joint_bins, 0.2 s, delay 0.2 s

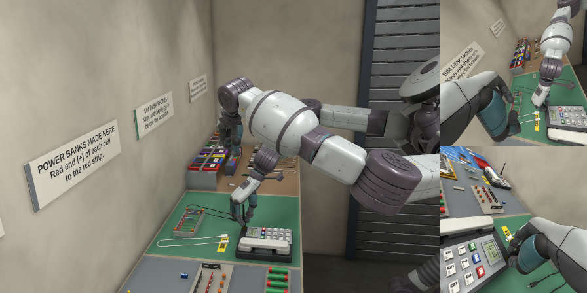R joints 124 22 -104 95 66 -50 48, 781 122 68, 0 -1 -100, 81 59 -1, 2, tips 20 46 152, 34 72 154, 9 65 153. L joints 133 50 -81 82 112 -78 -25, 799 248 383, 0 0 -100, -50 87 0, 10, tips 24 -37 133, 26 -80 136, 9 -55 93. Torso joints 413. Base. Camera 599 1330 773, 20 -93 -31, -98 -20 -4

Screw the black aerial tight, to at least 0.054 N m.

125 116 132 126 114 82 190 0 128 128 128 128 128 128 128 128 128 128 127 128 128 128 128 128 21 128 128 128 128 128 128 128 128 128 128 128 128 128
